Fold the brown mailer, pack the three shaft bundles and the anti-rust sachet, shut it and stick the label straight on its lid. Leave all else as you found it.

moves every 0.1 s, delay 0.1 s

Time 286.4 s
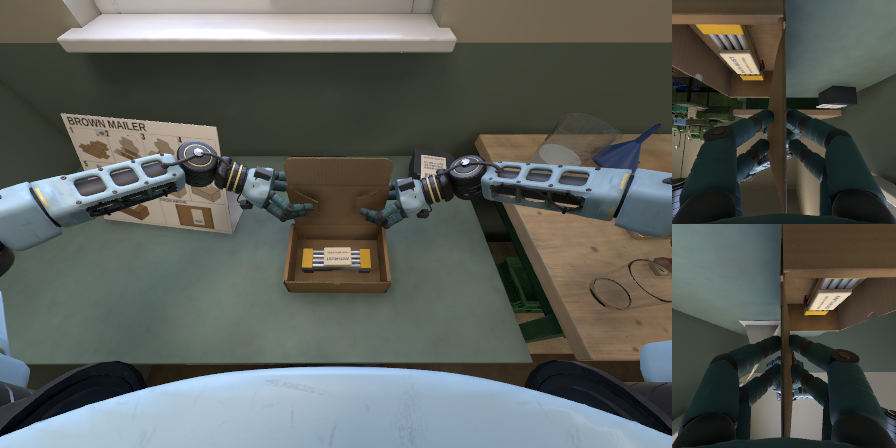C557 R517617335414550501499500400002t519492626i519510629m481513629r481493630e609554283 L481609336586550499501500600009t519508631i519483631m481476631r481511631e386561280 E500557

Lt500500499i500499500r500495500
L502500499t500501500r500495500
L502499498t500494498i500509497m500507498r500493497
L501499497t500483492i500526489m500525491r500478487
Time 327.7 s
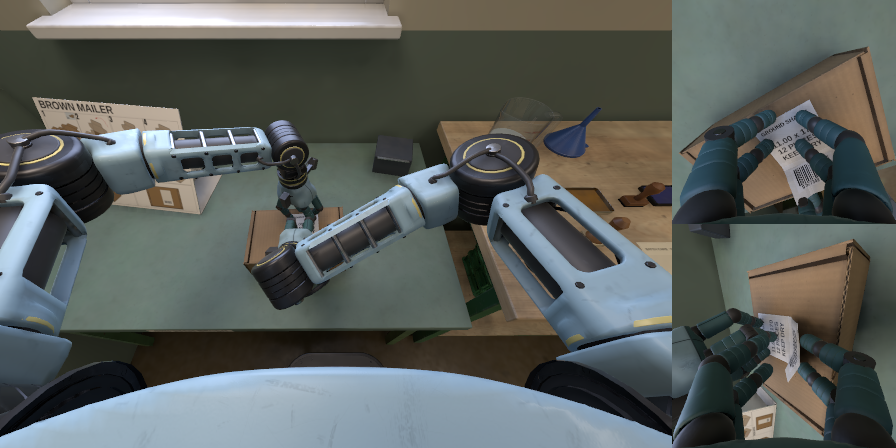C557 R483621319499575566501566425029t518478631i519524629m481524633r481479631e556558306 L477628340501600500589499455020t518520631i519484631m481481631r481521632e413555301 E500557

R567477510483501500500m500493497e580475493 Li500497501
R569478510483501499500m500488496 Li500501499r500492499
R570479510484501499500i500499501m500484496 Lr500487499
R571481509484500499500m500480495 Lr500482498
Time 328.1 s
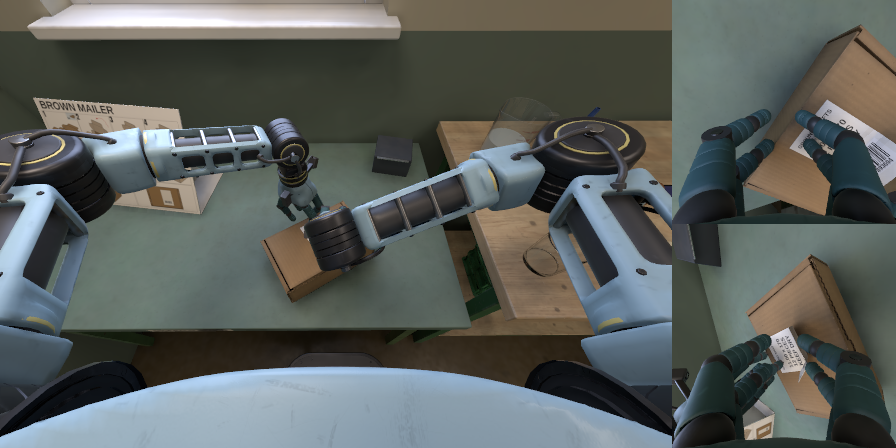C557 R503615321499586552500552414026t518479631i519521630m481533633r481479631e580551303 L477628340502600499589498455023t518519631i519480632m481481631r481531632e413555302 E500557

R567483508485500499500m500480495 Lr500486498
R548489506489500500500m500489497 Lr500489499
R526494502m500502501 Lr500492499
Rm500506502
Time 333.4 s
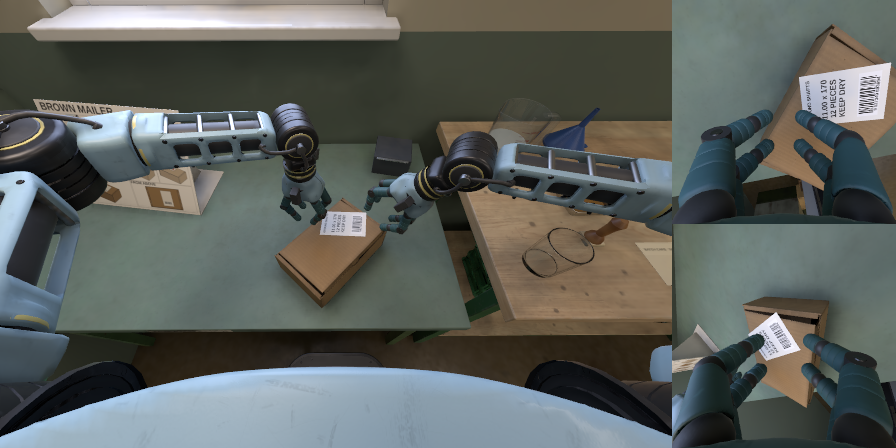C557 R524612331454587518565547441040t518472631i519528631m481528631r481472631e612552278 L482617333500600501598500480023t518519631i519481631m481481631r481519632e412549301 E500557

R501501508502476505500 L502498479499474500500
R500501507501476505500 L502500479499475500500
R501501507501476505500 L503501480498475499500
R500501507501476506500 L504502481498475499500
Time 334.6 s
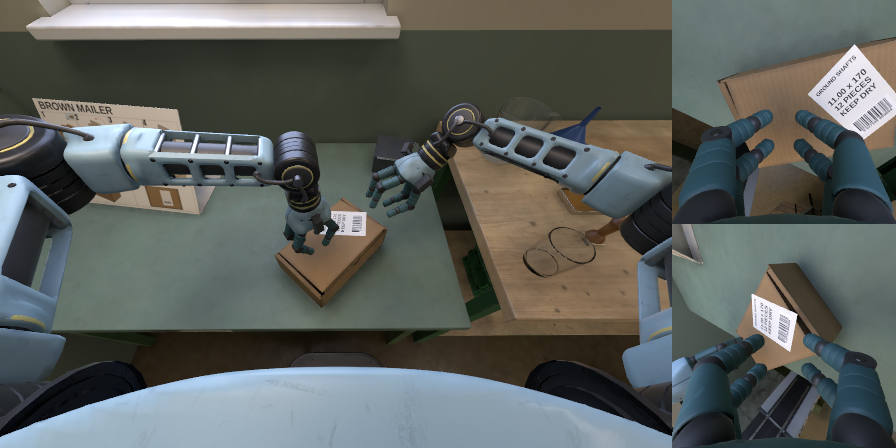C557 R525613338440577476578562505040t518472631i519528631m481528631r481472631e600560290 L486619315505600495579499562023t518519631i519481631m481481631r481519632e410550300 E500557

R498505507501476505500 L505505484496474499500
R497506507501476505500 L505505484496476498500
R496510506501476505500 L504503488497482499500
R494515504501477504500
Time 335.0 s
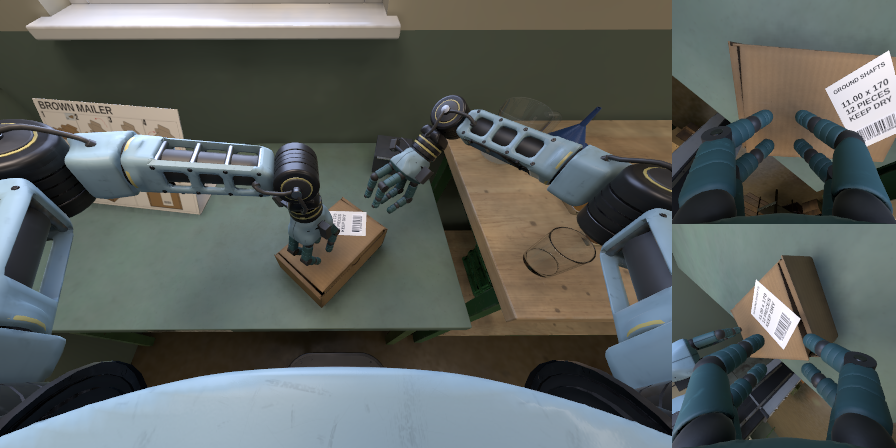C557 R525615341445573461570567526040t518472631i519528631m481528631r481472631e590563296 L488621310508599493558501581023t518519631i519481631m481481631r481519632e410552300 E500557

R492522502500479503500
R490526500500482502500
R492520499499488501500
R495512498
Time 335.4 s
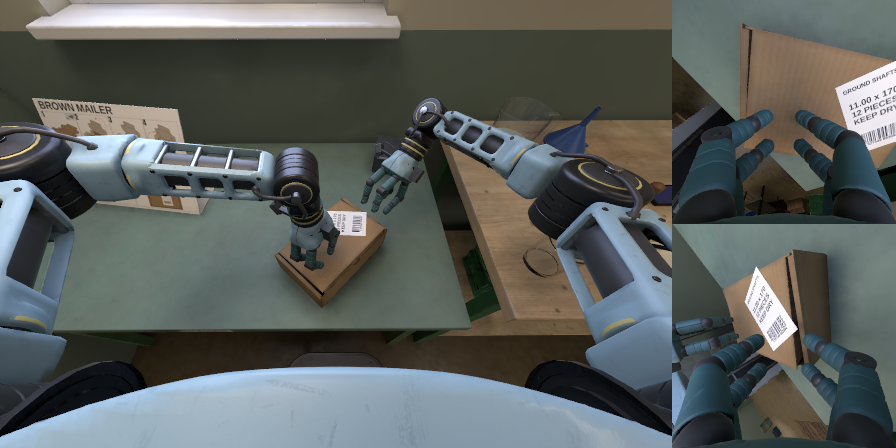C557 R523622342452571448559570541040t518472631i519528631m481528631r481472631e577566301 L488621309508599492554502584023t518519631i519481631m481481631r481519632e410552300 E500557

hold
hold
R500499498501500499500
hold
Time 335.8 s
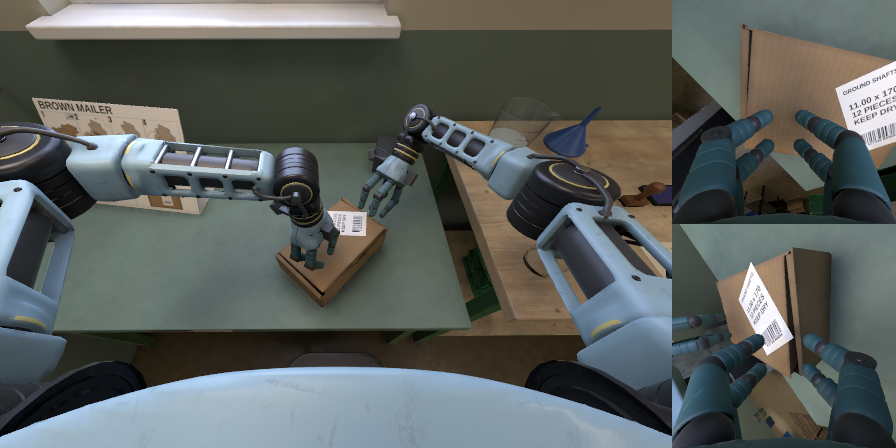C557 R522624342454571446558570542040t518472631i519528631m481528631r481472631e575567302 L488621309508599492554502584023t518519631i519481631m481481631r481519632e410552300 E500557

R500499499
hold
hold
L499500499
hold
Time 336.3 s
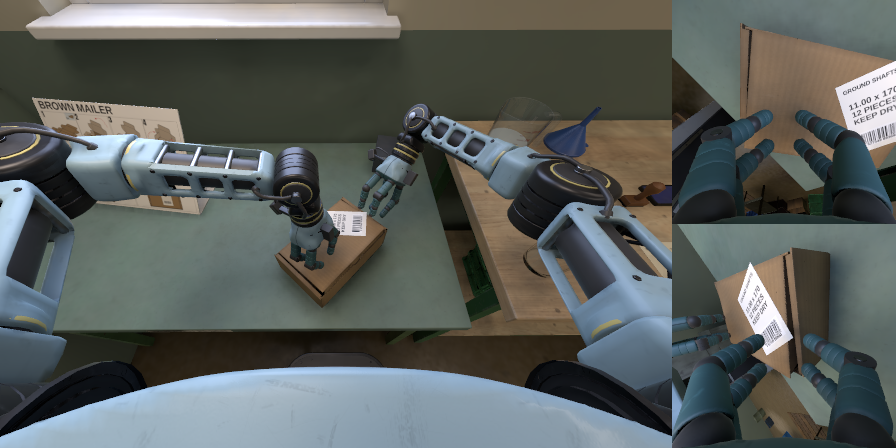C557 R522624342454571447558569543040t518472631i519528631m481528631r481472631e575567302 L488621309508599492554502584023t518519631i519481631m481481631r481519632e410552300 E500557

hold
L499499499
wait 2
R498501495500498501500
R495502492500497501500
R494502491500496501500
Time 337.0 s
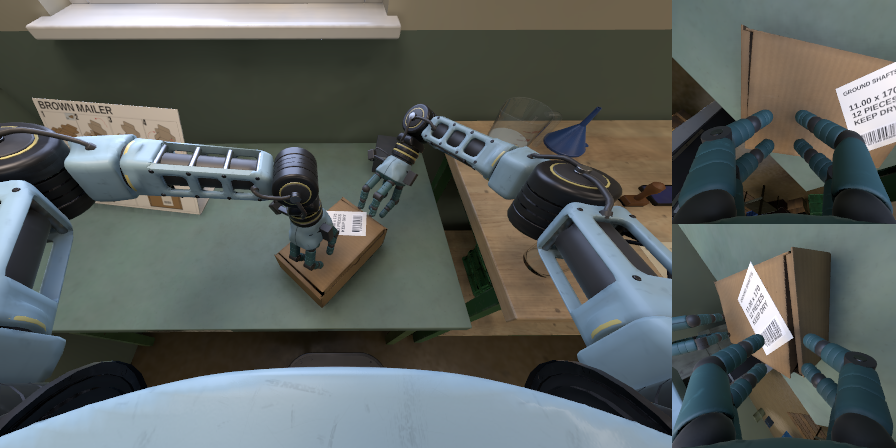C557 R521624341455571446557570543040t518472631i519528631m481528631r481472631e575567301 L488621309508599492554502584023t518519631i519481631m481481631r481519632e410552300 E500557

R495500492
R496498493500497501500
R497497494500497501500
R497496495
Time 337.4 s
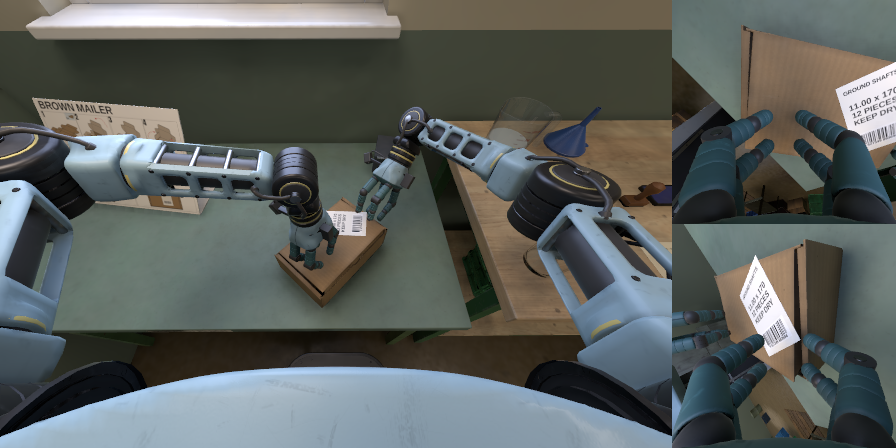C557 R520624339456570444555570545040t518472631i519528631m481528631r481472631e575567301 L488621309508599492554502584023t518519631i519481631m481481631r481519632e410552300 E500557

R497496495
R497495495
R497495495
R497496496
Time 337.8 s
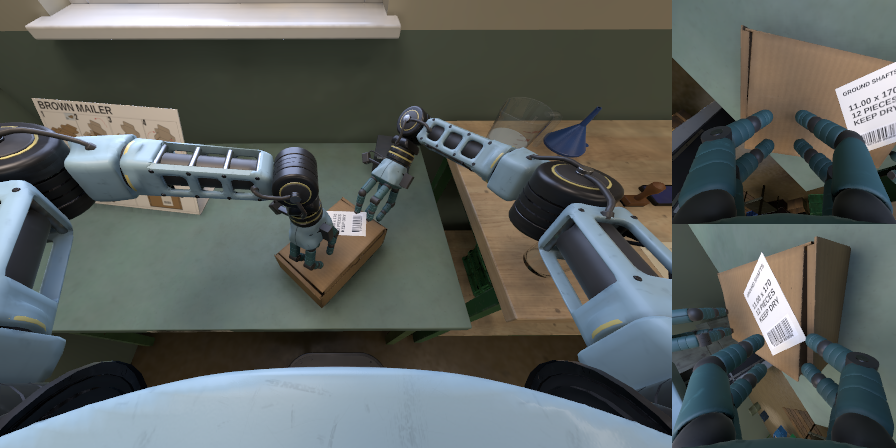C557 R519623338457570444554570546043t518472631i519532631m481528631r481472631e576567301 L488621309508599492554502584023t518519631i519481631m481481631r481519632e410552299 E500557

Ri500495499
Ri500493499
Ri500492499
Ri500491499
Ri500491499
R499498497i500490499
R499496498i500489499
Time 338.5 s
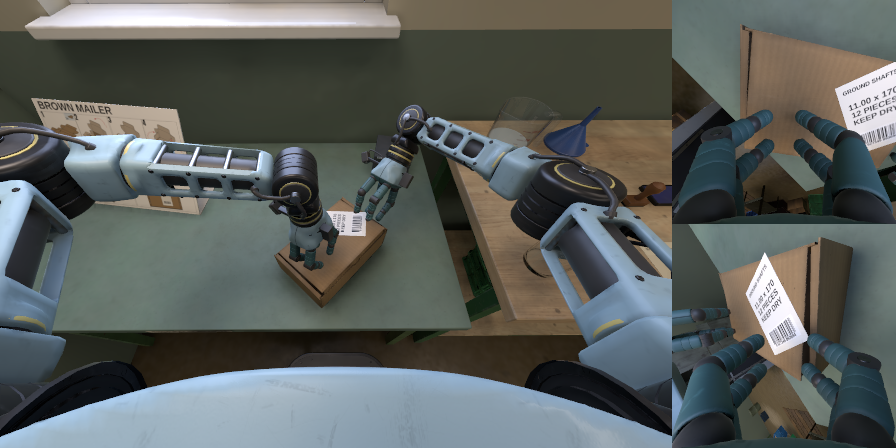C557 R519622338456571444555570546044t518472631i519532631m481528631r481472631e576567301 L488621309508599492554502584023t518519631i519481631m481481631r481519632e409552299 E500557

R498494498i500489499
R498493498i500489498
R499494498i500495499
R500494498
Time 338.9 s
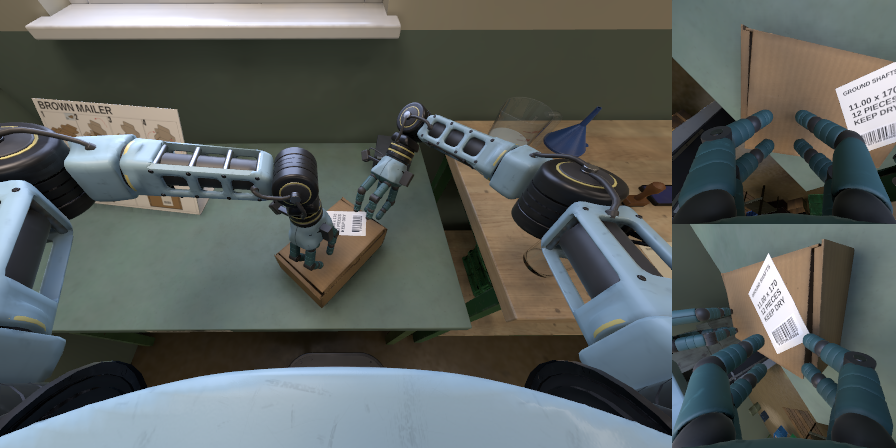C557 R519621338457571444555570546039t518472631i519527631m481528631r481472631e576566301 L488621309508599492554502584023t518519631i519481631m481481631r481519632e410552299 E500557

R500495498
R500496498
Ri500495499
hold
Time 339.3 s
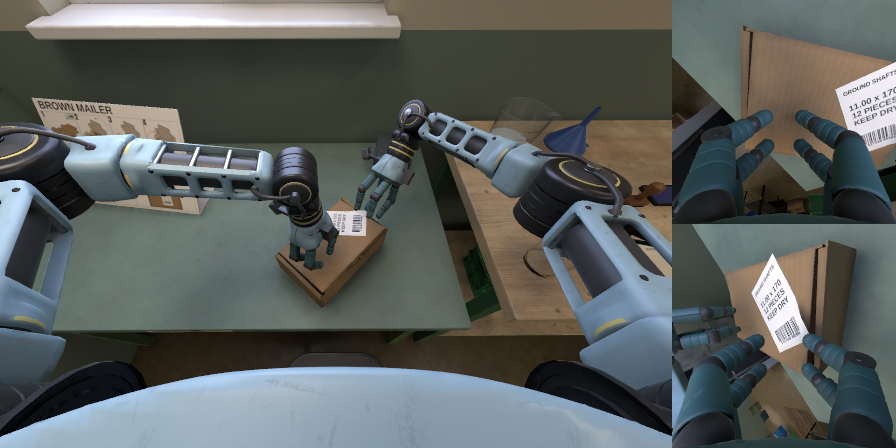C557 R519620338457570444554570546039t518472631i519527631m481528631r481472631e577566301 L488621309508599492554502584023t518519631i519481631m481481631r481519632e410552300 E500557

hold
R502499501i500496499
R505499504
R507501506
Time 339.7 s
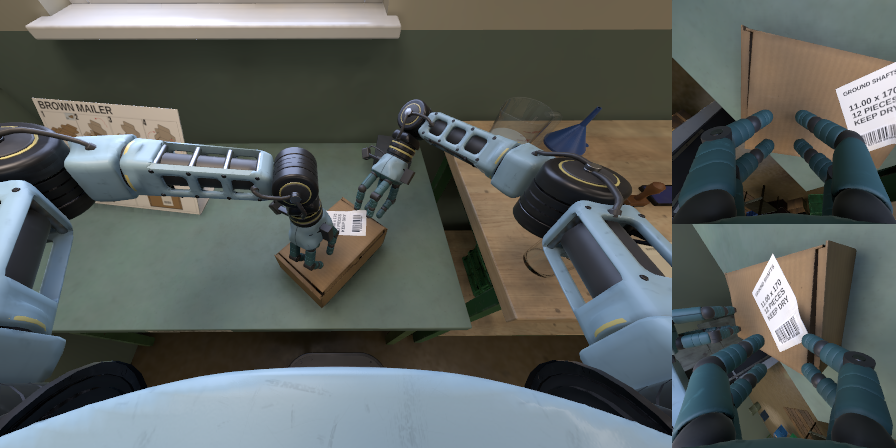C557 R519620338456570444554570546036t518472631i519524631m481528631r481472631e576566302 L488621309508599492554502584023t518519631i519481631m481481631r481519632e410552300 E500557

R508505507i500499500 L500500499
R506510505i500504501
R504512502i500507501
R502510500i500507501
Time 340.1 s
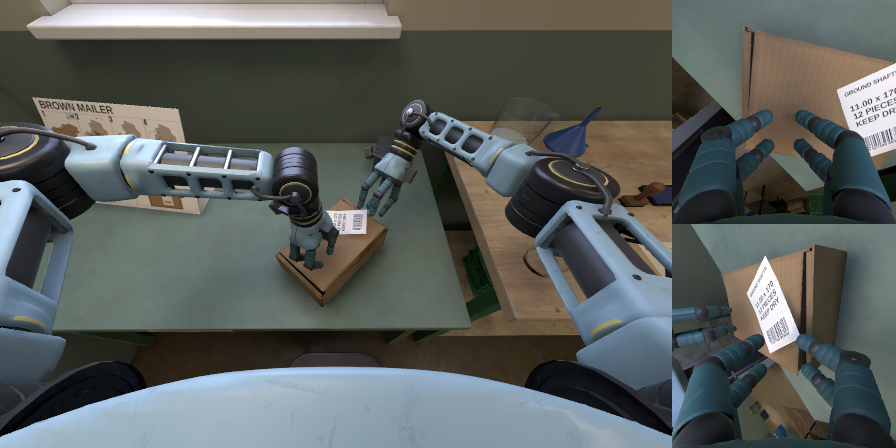C557 R521622341456570443554571546035t518472631i519524631m481528631r481472631e574567302 L488621309508599492554502584023t518519631i519481631m481481631r481519632e410552300 E500557

hold
hold
hold
Ri500501500
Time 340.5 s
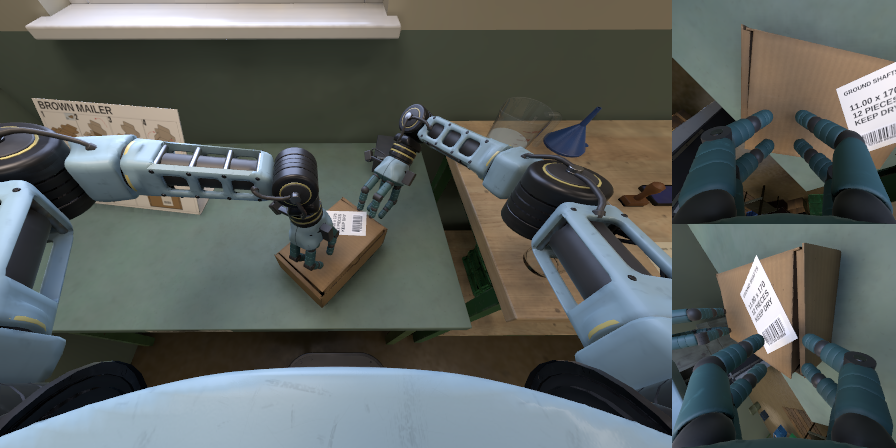C557 R521624341456570444554570546039t518472631i519528631m481528631r481472631e573567302 L488621309508599492554502584023t518519631i519481631m481481631r481519632e410552300 E500557

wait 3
R499499499
hold
R499499499
R499499499
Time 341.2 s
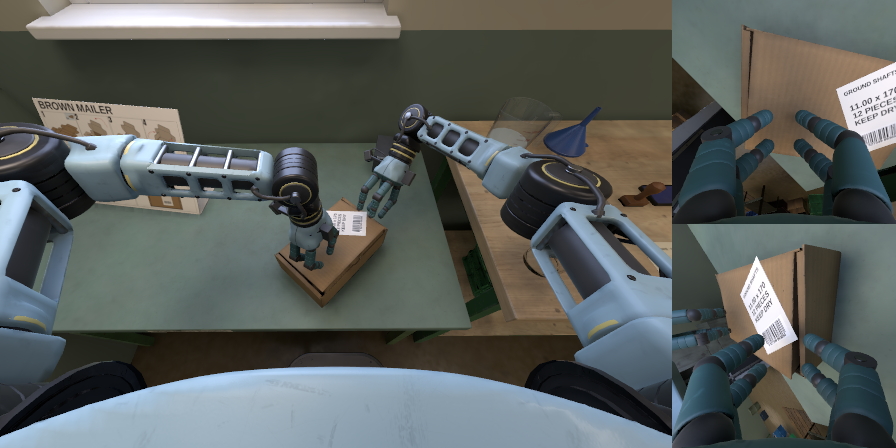C557 R521624341456570444554570546039t518472631i519528631m481528631r481472631e573567302 L488621309508599492554502584023t518519631i519481631m481481631r481519632e410552300 E500557

hold
hold
hold
R506499493504506503500e527497494
R512499487507512506500
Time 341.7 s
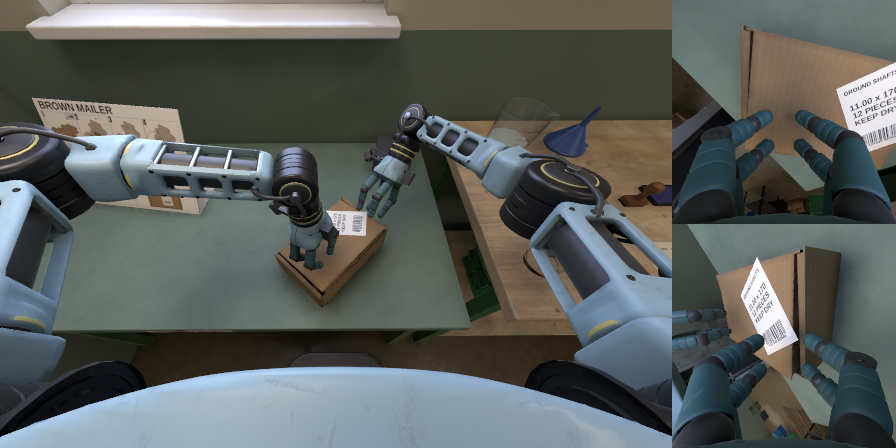C557 R521624341456571445554570546039t518472631i519528631m481528631r481472631e574567302 L488621309508599492554502584023t518519631i519481631m481481631r481519632e410552300 E500557

R515499481508516508500
R513498478507517508500
R505498480505514506500
R497498483
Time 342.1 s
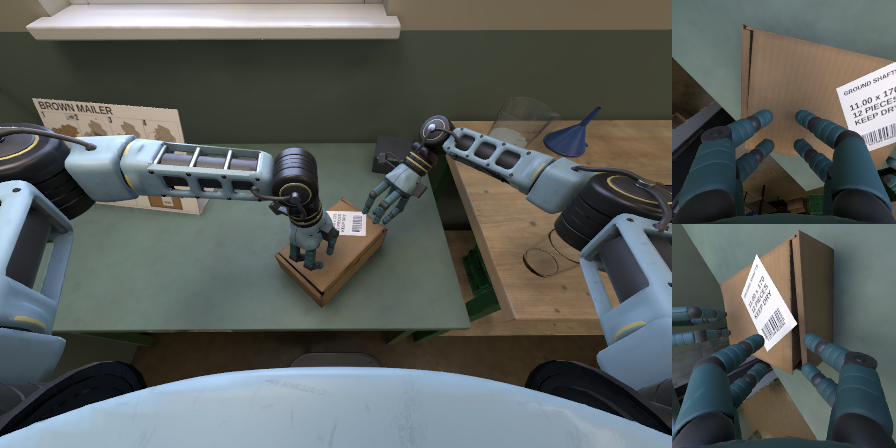C557 R524624336442571460557571542039t518472631i519528631m481528631r481472631e594567293 L488621309508599492554502584023t518519631i519481631m481481631r481519632e409552300 E500557

R494497488501505502500
R494495493
R497493496
R497492498
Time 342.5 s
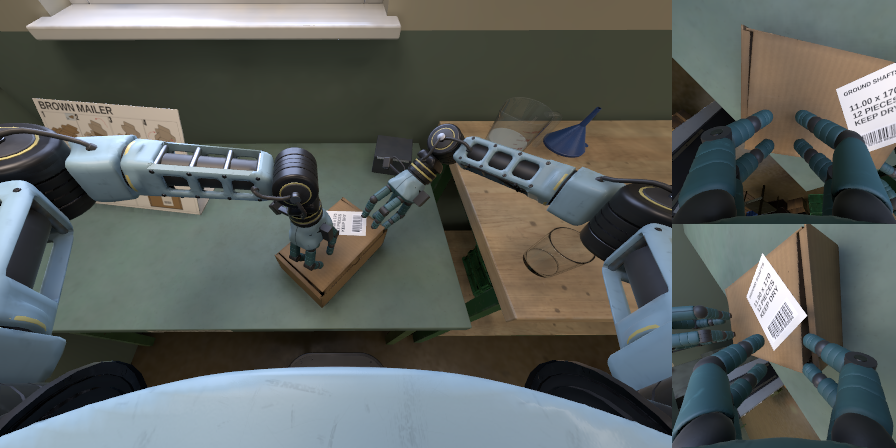C557 R523623333439570463557571541039t518472631i519528631m481531631r481472631e598566290 L488621309508599492554502584023t518519631i519481631m481481631r481519632e410552300 E500557

R498491499m500497500
R498491499m500496500
R498493499m500495500
Rm500494500
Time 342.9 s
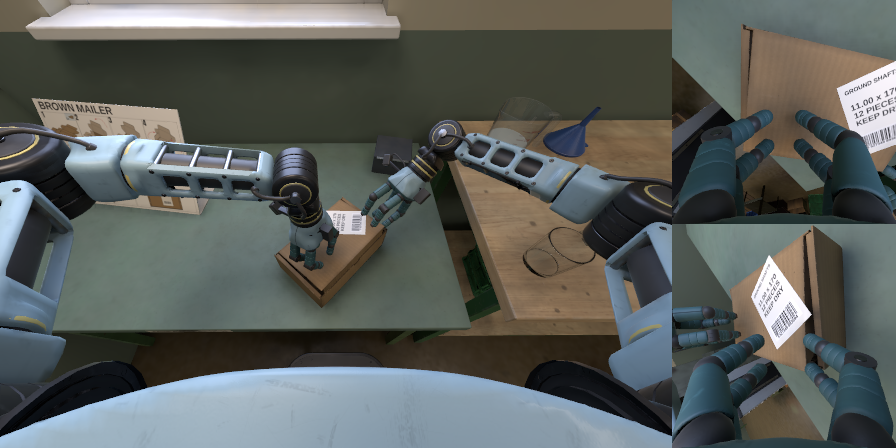C557 R523620333439570463557571541039t518472631i519528631m481532631r481472631e598566290 L488621309508599492554502584023t518519631i519481631m481481631r481519632e410552300 E500557

Rm500493499
hold
Rm500492499
Rm500492499
Rm500492499
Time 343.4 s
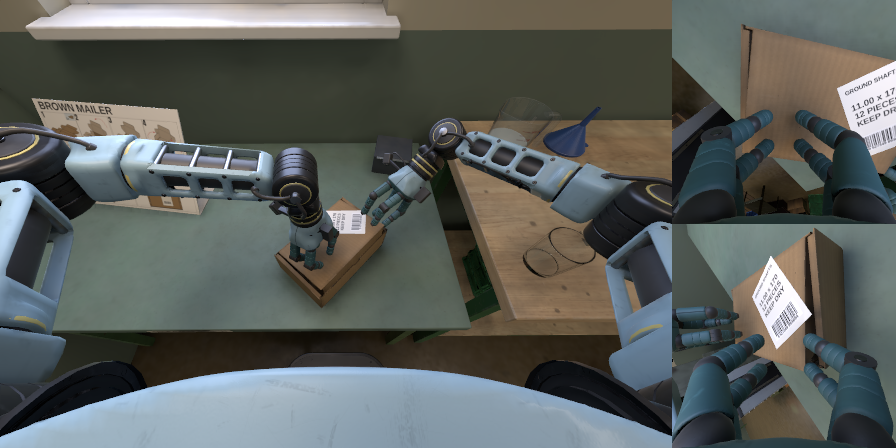C557 R523620333439570463557571541039t518472631i519528631m481530631r481472631e598565290 L488621309508599492554502584023t518519631i519481631m481481631r481519632e409552300 E500557

R498498498m500492499
R498495498m500491499
R497493498
R497491499
R497492498m500491498
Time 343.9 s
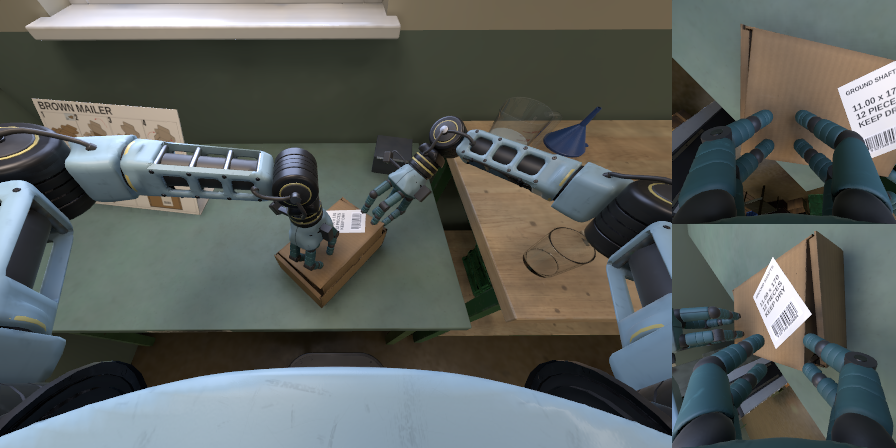C557 R522618333439570463557571541039t518472631i519528631m481529631r481472631e598565290 L488621309508599492554502584023t518519631i519481631m481481631r481519632e409552299 E500557

hold
R500499501499499500500
R504502507499496499500
R505507513498491498500
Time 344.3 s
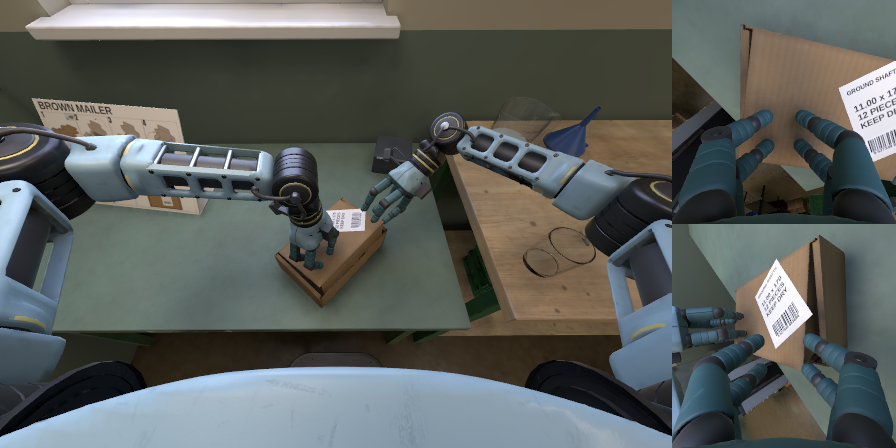C557 R523617334440570462557571541039t518472631i519528631m481525630r481472631e597565291 L488621309508599492554502584023t518519631i519481631m481481631r481519632e409552300 E500557

R502512515497486496500
R496515514496484496500m500504501
R489515512497485496500m500506501
R487512508498489497500m500506501
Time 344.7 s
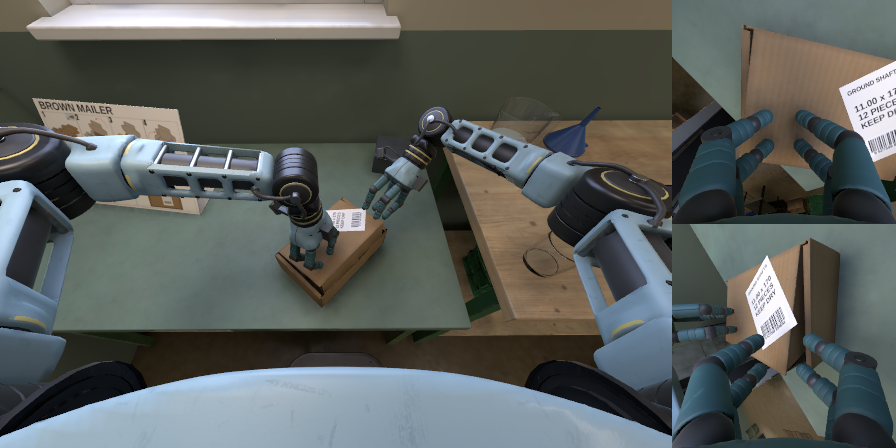C557 R523622339449570450552571547039t518472631i519528631m481524630r481472631e584566299 L488621309508599492554502584023t518519631i519481631m481481631r481519632e410552300 E500557

hold
hold
hold
hold
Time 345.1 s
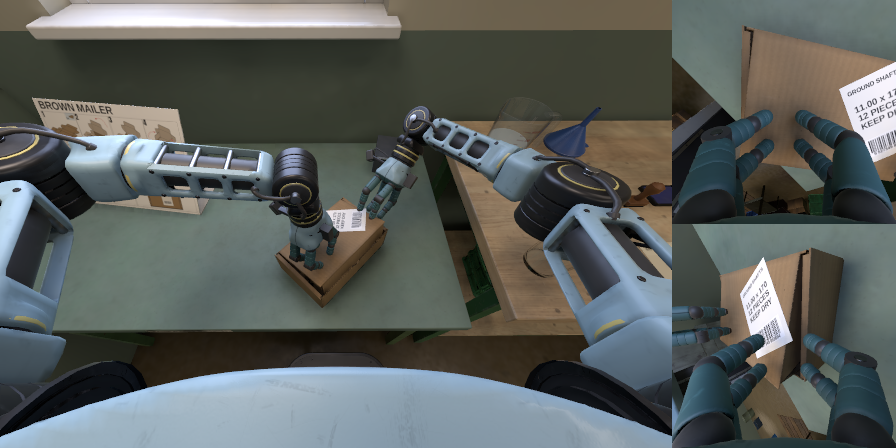C557 R521624340453571447551571549039t518472631i519528631m481527631r481472631e578567301 L488621309508599492554502584023t518519631i519481631m481481631r481519632e410552300 E500557

Rm500501500
R499499498499500500500
R498497497495500501500
R497496496490501502500
R495496495489500501500
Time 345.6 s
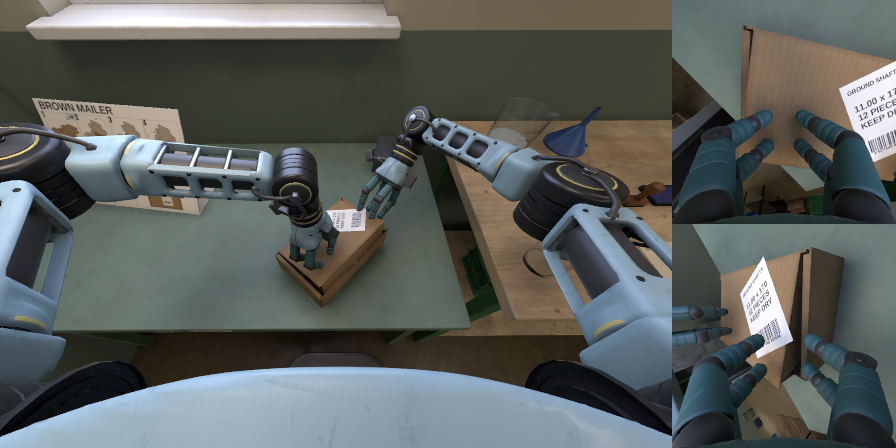C557 R520623340453569445551572547039t518472631i519528631m481528631r481472631e575567301 L488621309508599492554502584023t518519631i519481631m481481631r481519632e410552300 E500557

R493496494491499498500
R493495495493498496500
R494493498494499494500
R495491500494499493500
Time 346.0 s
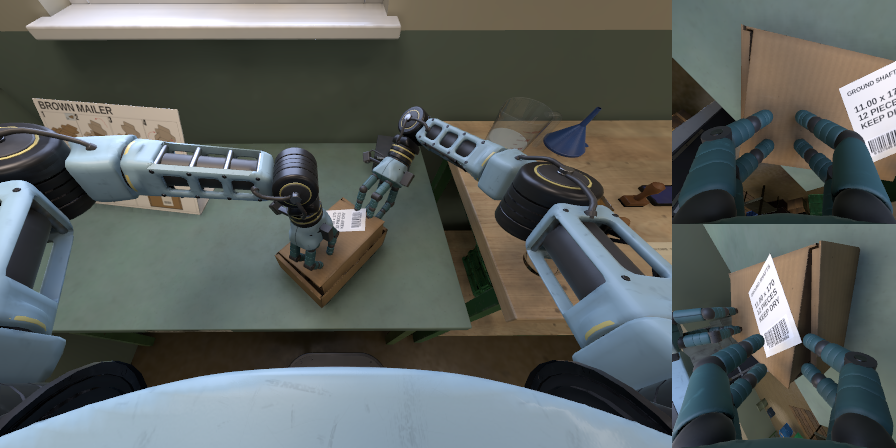C557 R519622339454564438551576540039t518472631i519528631m481528631r481472631e569568303 L488621309508599492554502584023t518519631i519481631m481481631r481519632e410552300 E500557

R495489501495500493500
R495489500495502494500
R495489498496503494500
R495491496498503496500i500497500
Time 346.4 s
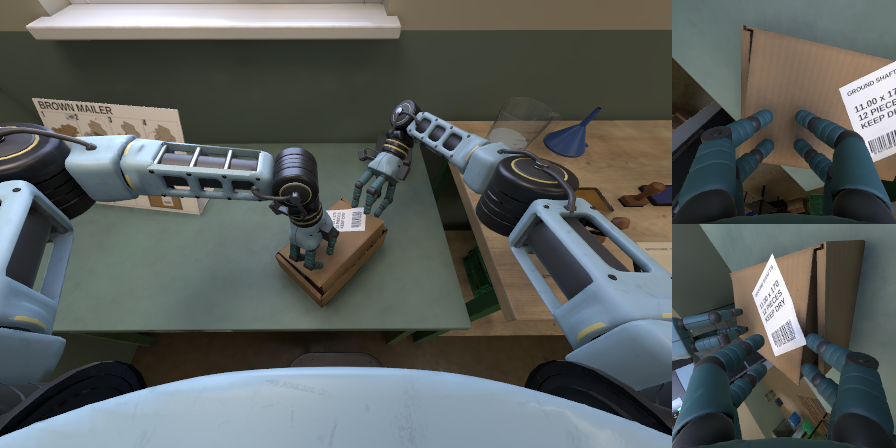C557 R517619339458563434557574534042t518472631i519530631m481528631r481472631e563566304 L488621309508599492554502584023t518519631i519481631m481481631r481519632e410552300 E500557

R494493495
R494495494
R494496493i500495499
R494498493i500494499
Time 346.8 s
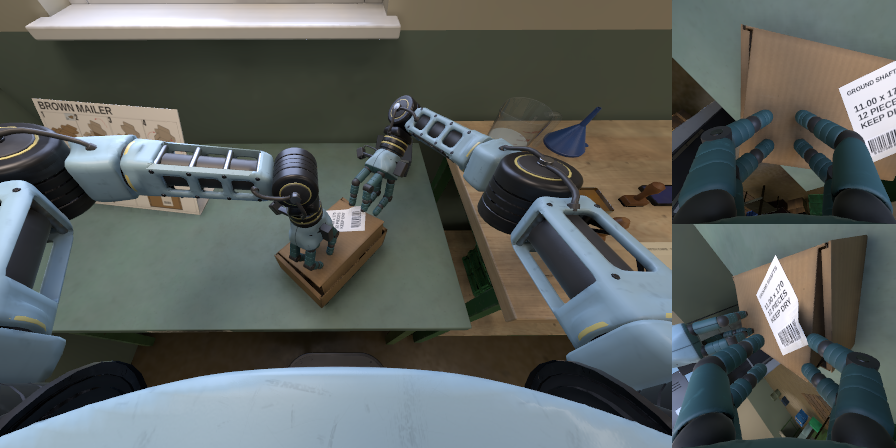C557 R516617339459563435560573532043t518472631i519532631m481528631r481472631e564565304 L488621309508599492554502584023t518519631i519481631m481481631r481519632e409552299 E500557

Ri500493499 Lm500500501
Ri500493500
Ri500493500
hold
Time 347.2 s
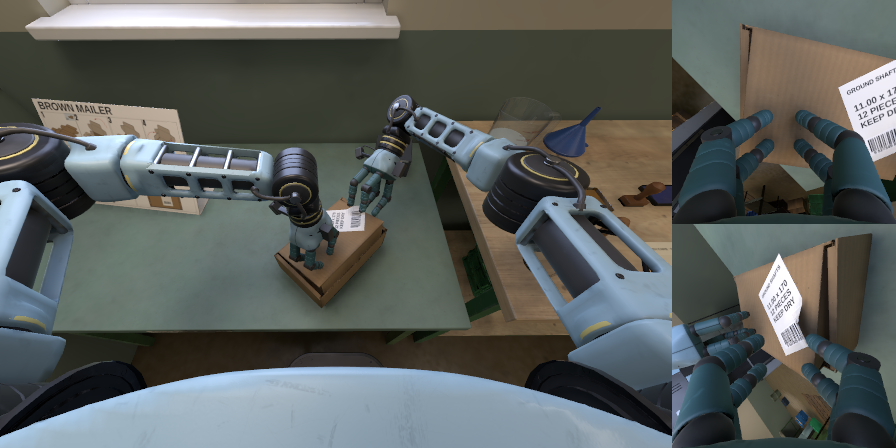C557 R515617338459564435561573532041t518472631i519530631m481528631r481472631e565565304 L488621309508599492554502584023t518519631i519481631m481481631r481519632e409552299 E500557

hold
R498501499t500505500i500499500m500496500r500505500 L499498501496501495500m500499500
R499502500500500500500i500501500 L500497504493501491500
R499503502501500499500t500505500m500496500 L505496506492501490500
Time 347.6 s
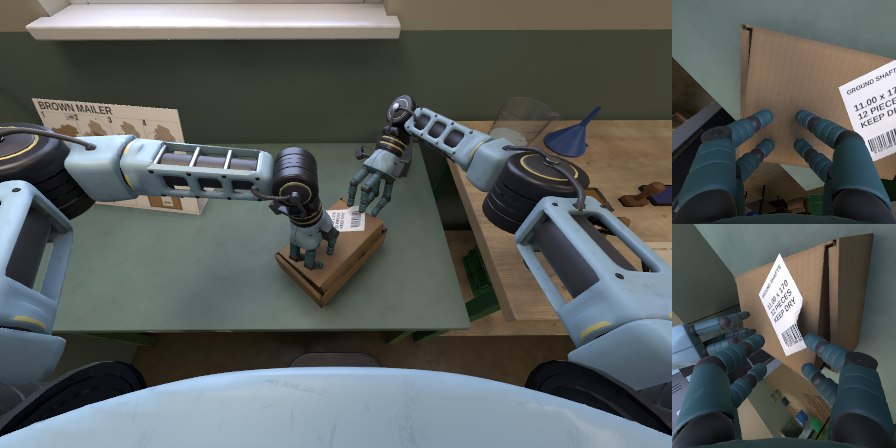C557 R515617338459563435560573532037t518475631i519528631m481526631r481474631e564566304 L488621309510599490554502584023t518519631i519481631m481481631r481519632e408553299 E500557

R500504502t500505500m500496500r500504500 L511498507493501492500
R500504501502499499500t500505500m500496500r500504500 L517499507
R501504500502499499500t500505500m500496500r500504500 L520500507498500497500
R501504500t500505500m500496500r500504500 L515500504
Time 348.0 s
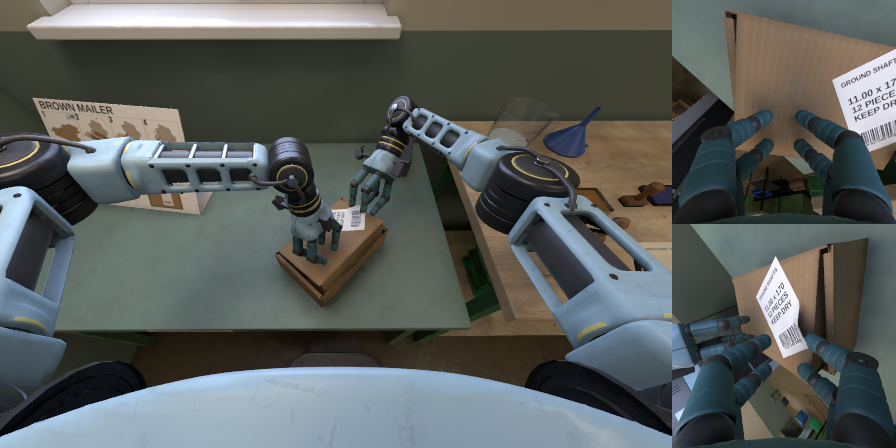C557 R515618339460564435561572533031t518481631i519528631m481522631r481479631e563566304 L492620312518597483555504583023t518519631i519481631m481481631r481519632e411555300 E500557

R501504500t500505500m500496500r500504500 L509500502
R501503500t500505500i500504501m500496501r500504501
R501503500t500505500m500496500r500504500
R502503501t500505500m500495500r500505500
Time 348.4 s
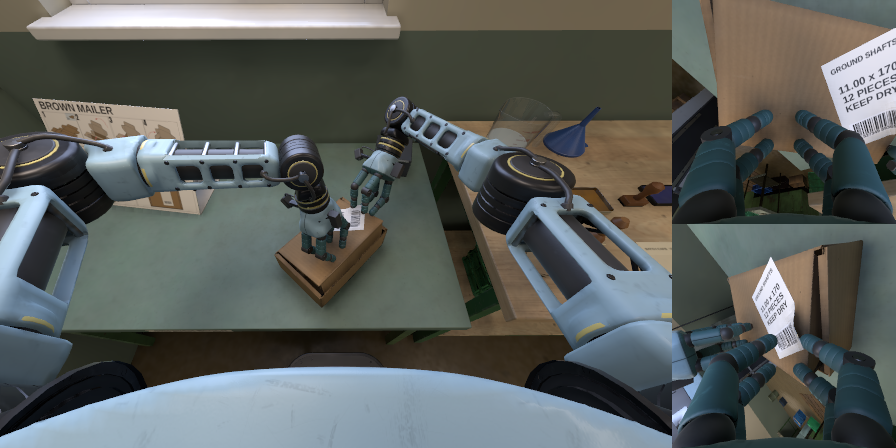C557 R515619340460565436561571534020t518488631i519524630m481517631r481484631e561566304 L495620313519597483555504583023t518519631i519481631m481481631r481519632e412555301 E500557

R503504501t500505500m500495500r500505500
R503504500t500505500m500495500r500505500
R503503500t500505500m500495500r500505500
R503501499m500495500r500505500
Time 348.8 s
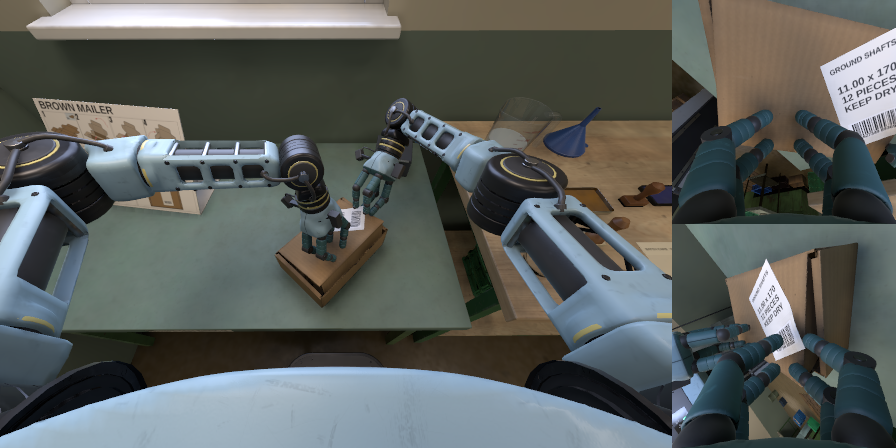C557 R516620340460565435561571534019t518493631i519529631m481512631r481489631e560566304 L495621313520597483555504583023t518519631i519481631m481481631r481519632e412555300 E500557

R502500498m500495500r500505500
Rm500495500r500504500
Rt500504498i500493499m500495498r500505498
Rt500512494i500478494m500482490r500518490
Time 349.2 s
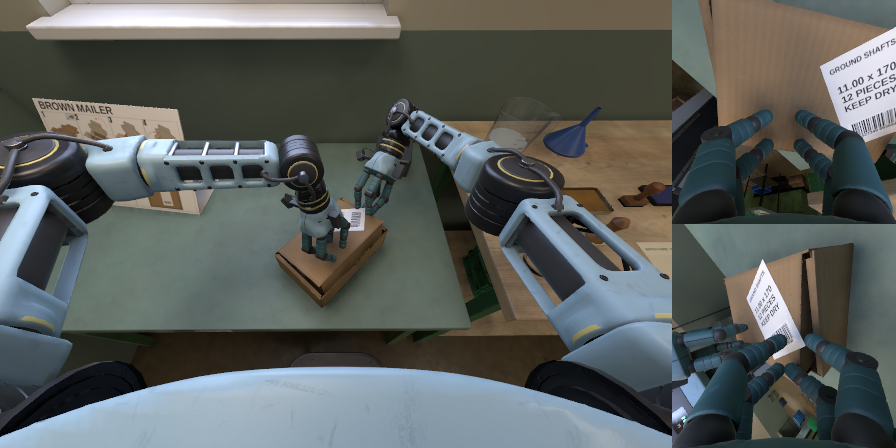C557 R517621341460565436561571534017t518496631i519529631m481507632r481493632e559566304 L495620313520597483555504583023t518519631i519481631m481481631r481519632e412555301 E500557

Rt500520487i500464485m500469478r500532478
Rt500522483i500461477m500462468r500539467
Rt500520485i500466480
hold
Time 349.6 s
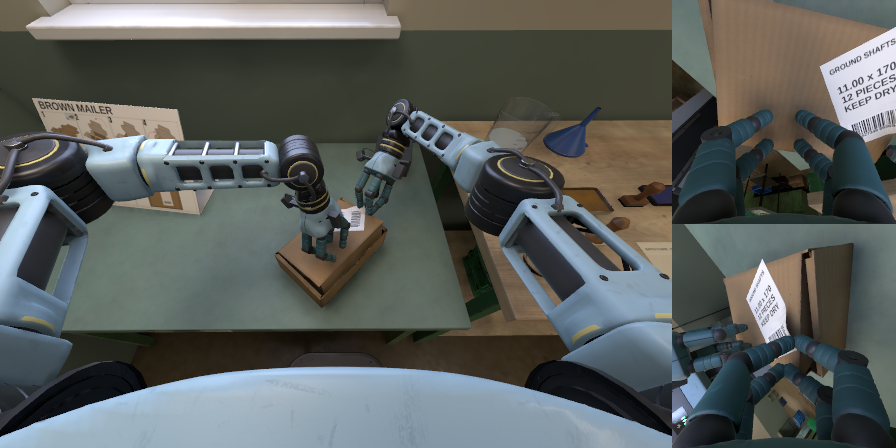C557 R516621341460565436561571534000t518505626i519516628m481505630r481496630e559566304 L495620313520597483555504583023t518519631i519481631m481481631r481519632e412555301 E500557

Rr500537468
Rt501519487
hold
hold
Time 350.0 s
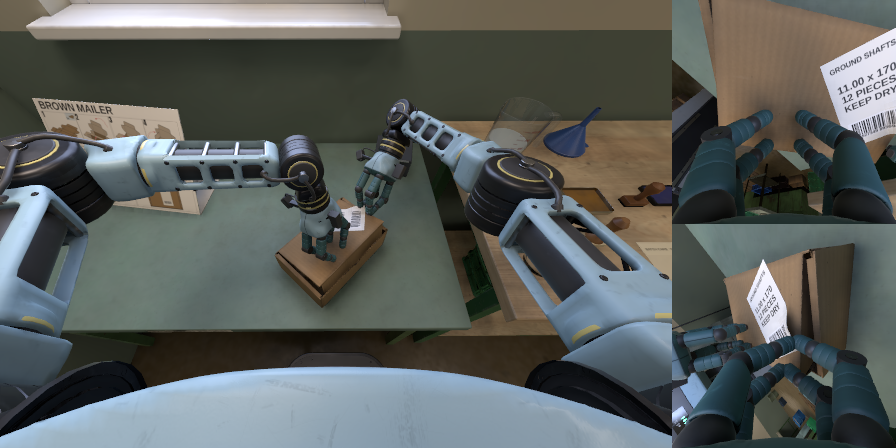C557 R517621341460565435561571534000t518505626i519516629m481505630r481496630e559566304 L495620313520597483555504583023t518519631i519481631m481481631r481519632e412555300 E500557

R501497498500502498500
R502495499499503498500
R502493500499503498500
R502493500
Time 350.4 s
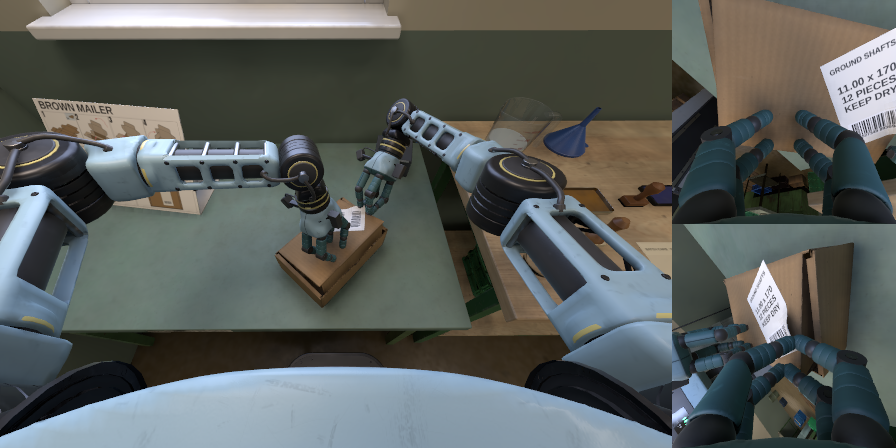C557 R517620341460565436562571533000t518505627i519516629m481505630r481496630e560566304 L495620313520597483555504583023t518519631i519481631m481481631r481519632e412555301 E500557

R500493501
R500493501i500467479m500462468r500538468
R499492501
R498492501
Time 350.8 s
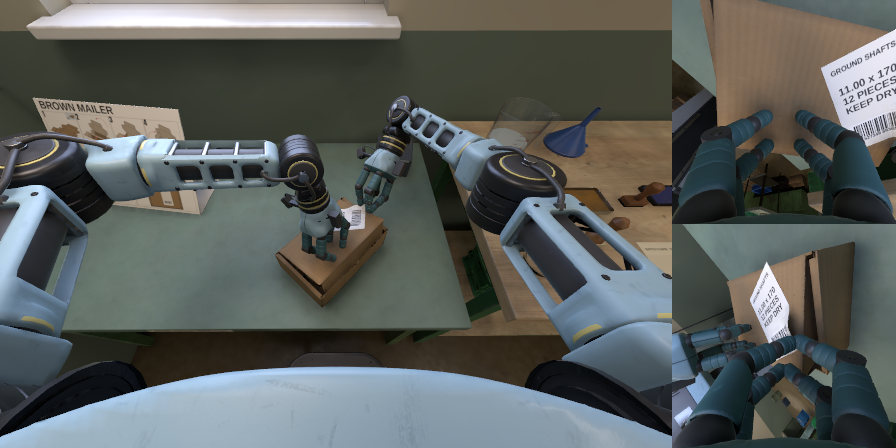C557 R516619341460565436563571532000t518506626i519516629m481505630r481496630e559565305 L495620313520597483555504583023t518519631i519481631m481481631r481519632e412555301 E500557

hold
hold
hold
Rt500515489i500469481m500463471r500537470
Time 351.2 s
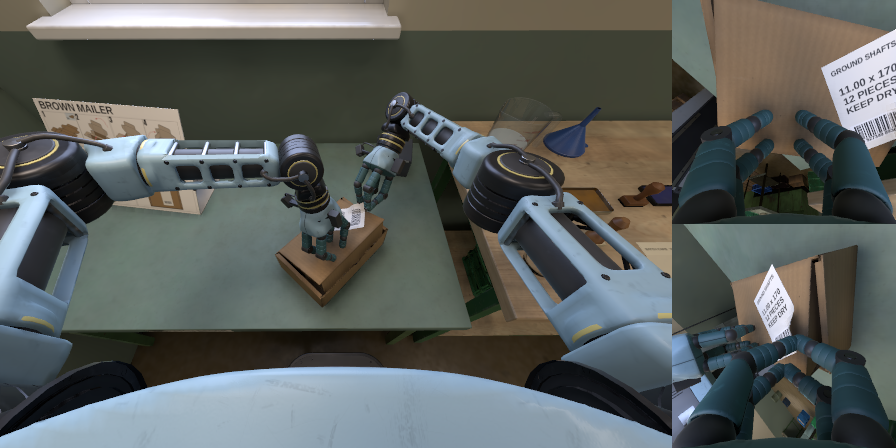C557 R515617342460565436563571532000t519509625i519515629m481505630r481496630e558565305 L495620313520596483555504583023t518519631i519481631m481481631r481519632e412555301 E500557

hold
Rt500512492i500472484m500466475r500534474 L500500499
Rt500509495i500477488m500471481r500529480
Rt500505497i500483491m500476485r500524485
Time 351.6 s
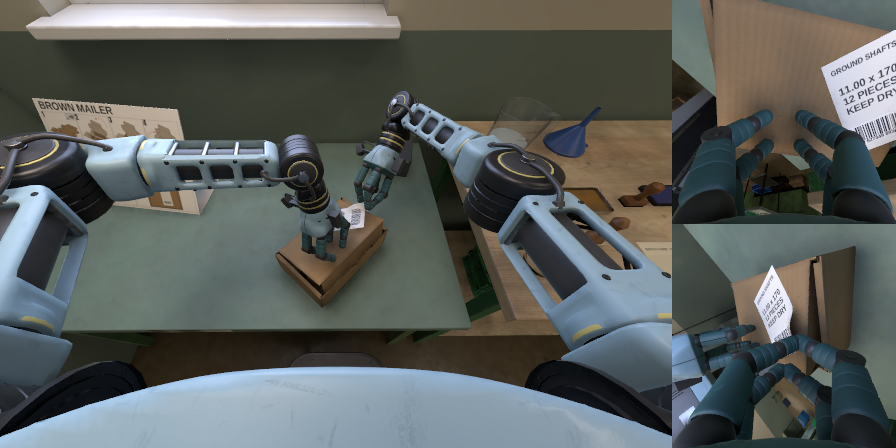C557 R516617342460565436563570532000t519509625i519517630m481505630r481496630e558565304 L495620313520597483555504583023t518519631i519481631m481481631r481519632e412555300 E500557

R500499496t500500499i500486493m500479488r500521488
Rt500501498i500484492m500478487r500522487
Rt500502498i500482492m500477486r500524486 Lm500500499
Rt500504498i500482492m500476486r500525485
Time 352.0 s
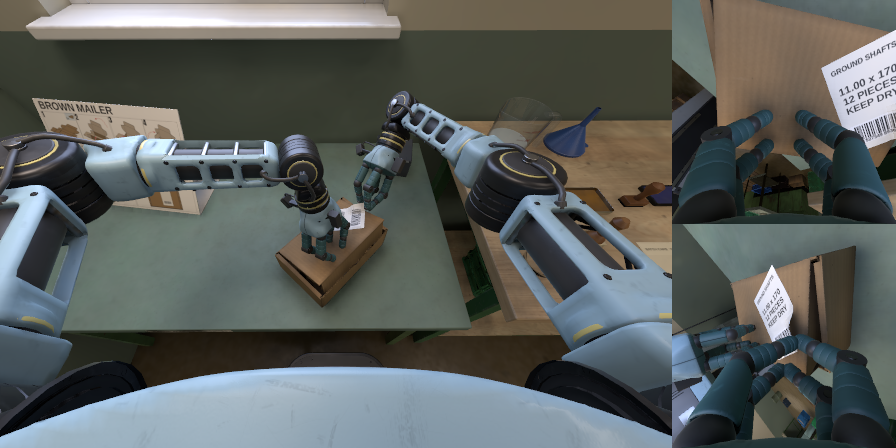C557 R516617342460565436564570532000t519507625i519517629m481505630r481495631e559565304 L495620313520597483555504583023t518519631i519481631m481481631r481519632e412555300 E500557

Rt500504497i500482491m500475484r500525484
Rt500499500i500490496m500483491r500517490 Lm500500501
Rt500493503i500501499m500493496r500507496 Lm500500501
R500499497t500491505i500506501m500497498r500503498
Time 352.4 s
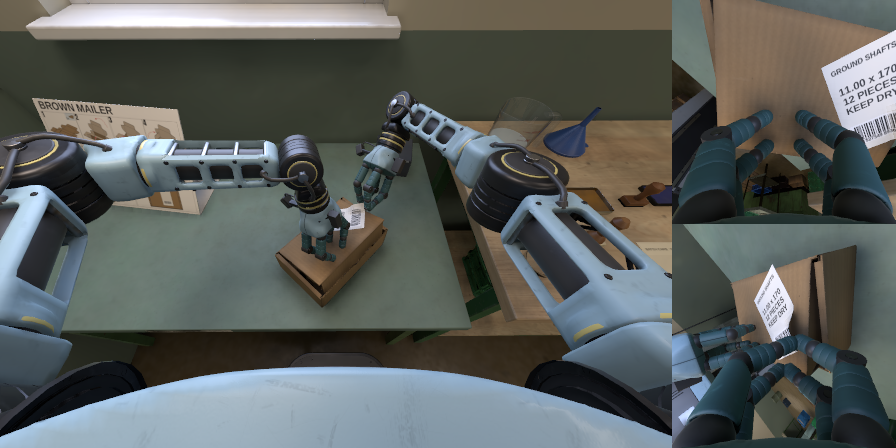C557 R515617341460565436563570532000t519506625i519517629m481506631r481495631e559565304 L495620313520597483555504583023t518519631i519481631m481481631r481519632e412555300 E500557

R499498496m500497498r500503498
R498497496t500501500i500496499m500490495r500510495
R497496497t500514492i500477490m500475484r500525483
R495495498t500496502i500499502m500501501r500498501
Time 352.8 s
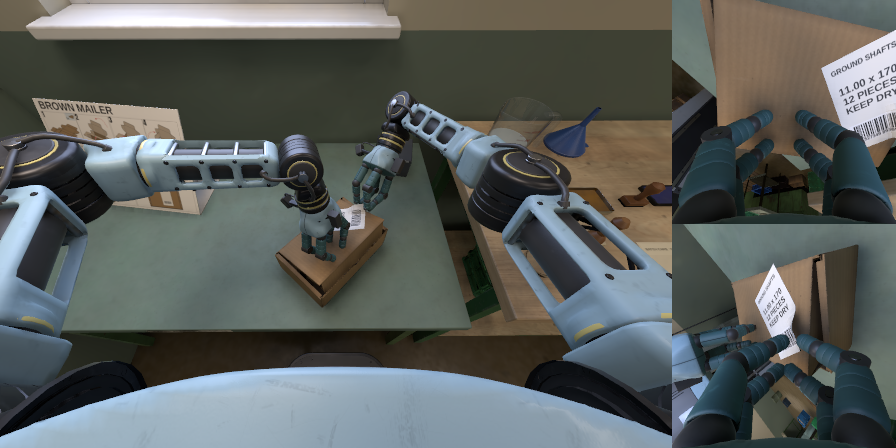C557 R515617341460565436564570532000t519503627i519514628m481506630r481495630e560565304 L495620313520597483555504583023t518519631i519481631m481481631r481519632e412555300 E500557

R494495499i500503503m500502501r500497501
R493496499t500491504m500502501
R492497499t500496501i500499501
R492497498t500499500i500497500r500501500
